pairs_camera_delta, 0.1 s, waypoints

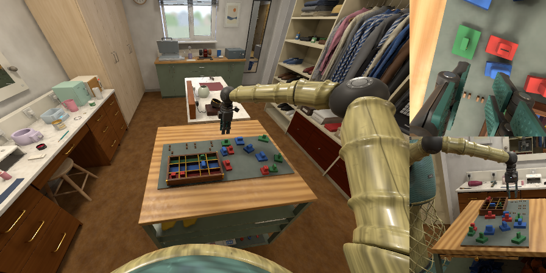R 127 -44 908, 1 77 64, 15 63 -76, 30. Base. Camera 719, 0 -77 -63

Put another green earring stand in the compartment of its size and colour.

position x=+19 y=-11 z=+28 rotation rx=-0.4 ry=-1.2 rz=-0.1 grip=+4 | base forward=+0 left=+0 turn_left=+0.0
